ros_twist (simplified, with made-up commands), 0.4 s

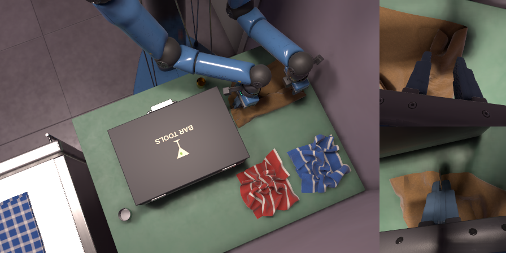R 380 107 25, 6 -25 -97, -100 -1 -6, 2. L 404 321 73, 6 17 -98, 100 1 6, 35. Base. Camera 674 -210 1339, -21 8 -97, 37 93 0

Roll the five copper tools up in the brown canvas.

right_twist: {linear: {x: -0.001, y: 0.001, z: 0.000}, angular: {x: 0.00, y: 0.00, z: 0.00}}
right_gripper: {position: 0.000}
left_twist: {linear: {x: 0.000, y: 0.000, z: 0.000}, angular: {x: 0.00, y: 0.00, z: 0.00}}
left_gripper: {position: 0.035}
cmd_vel: {linear: {x: 0.000, y: 0.000}, angular: {z: 0.000}}
